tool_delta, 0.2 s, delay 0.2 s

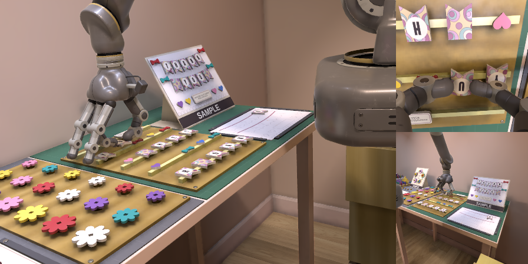R -209 295 917, -2 100 -2, -66 -3 -75, 20, tips 0 -23 158, 30 109 169, 0 20 160, -30 110 168. Camera 321, -3 30 95, 100 9 0

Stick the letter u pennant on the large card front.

R524442464500500500498t500501500i500510494m500499500r500510493
